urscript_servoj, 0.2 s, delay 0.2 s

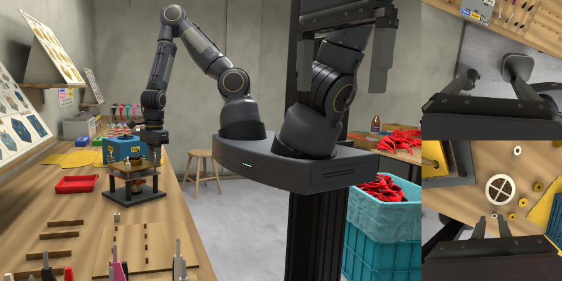R joints 35 32 11 128 -68 26 20, 317 -314 62, 0 0 -100, 31 -95 0, 27. L joints 4 -6 -25 102 -21 74 -24, 299 438 343, 0 0 -100, 0 -100 0, 110. Torso joints 583. Base. Camera 654 744 337, -46 -87 -17, -88 47 2
servoj([0.6060, 0.5648, 0.1913, 2.2423, -1.1892, 0.4528, 0.3531]) # right
rq_move(193) # right
servoj([0.0649, -0.1063, -0.4296, 1.7841, -0.3653, 1.2998, -0.4242]) # left
rq_move(0) # left
set_torso([0.583])
set_base([0.000, 0.000, 0.0000])

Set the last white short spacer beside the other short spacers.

servoj([0.5192, 0.4014, 0.4034, 2.1927, -0.8340, 0.7065, 0.2224]) # right
set_base([0.000, 0.000, 0.0002])
